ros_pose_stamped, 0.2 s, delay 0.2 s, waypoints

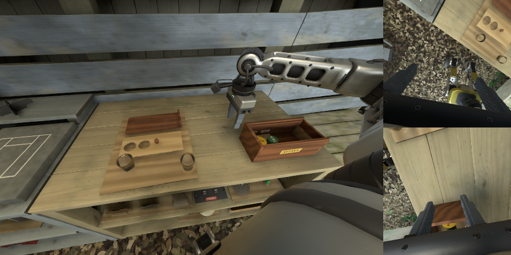R 368 -358 172, 0 -1 -100, 94 -33 0, 50. L 361 259 506, 0 0 -100, 0 -100 0, 110. Base. Head -28 44. Camera 112 -39 497, 63 -34 -69, -47 -88 0
right_pose: {position: {x: 0.3684, y: -0.3577, z: 0.1720}, orientation: {x: 0.815, y: 0.580, z: -0.003, w: 0.001}}
right_gripper: {position: 0.0500}
left_pose: {position: {x: 0.3610, y: 0.2586, z: 0.5055}, orientation: {x: -1.000, y: 0.000, z: 0.000, w: 0.000}}
left_gripper: {position: 0.1100}
base: {forward: 0.0000, left: 0.0000, turn_left: 0.000}
head: {pan: -0.492, tilt: 0.768}

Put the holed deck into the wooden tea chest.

right_pose: {position: {x: 0.4196, y: -0.2707, z: 0.1719}, orientation: {x: 0.817, y: 0.576, z: -0.002, w: 0.001}}
left_pose: {position: {x: 0.3609, y: 0.2583, z: 0.5065}, orientation: {x: -1.000, y: 0.000, z: 0.000, w: 0.000}}
base: {forward: -0.0006, left: 0.0000, turn_left: 0.000}
